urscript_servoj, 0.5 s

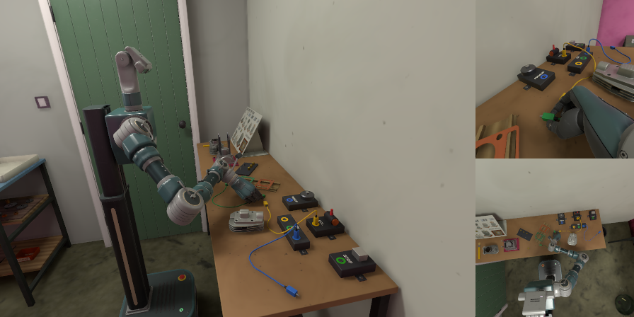R joints 39 42 -67 116 -3 -95 149, 553 -147 14, 65 22 -73, 31 -95 -1, 2, tips 15 34 125, 16 59 125, 7 44 74, -10 40 66, -22 39 59. Torso joints 707. Base. Camera 292 -1148 581, 15 93 -35, 98 -18 -5
servoj([0.6866, 0.7290, -1.1769, 2.0218, -0.0472, -1.6625, 2.5971])
rq_move(249)
set_thumb([0.015, 0.034, 0.125])
set_index([0.016, 0.059, 0.125])
set_middle([0.007, 0.044, 0.074])
set_ring([-0.010, 0.040, 0.066])
set_little([-0.022, 0.039, 0.059])
set_torso([0.707])
set_base([0.000, 0.000, 0.0000])

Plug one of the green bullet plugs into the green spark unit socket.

servoj([0.7228, 0.7440, -1.1491, 2.0608, 0.0228, -1.6921, 2.5186])
rq_move(255)
set_thumb([0.016, 0.042, 0.122])
set_index([0.018, 0.050, 0.123])
set_middle([0.007, 0.044, 0.069])
set_ring([-0.010, 0.040, 0.060])
set_little([-0.021, 0.040, 0.054])
set_base([0.000, 0.000, -0.0001])
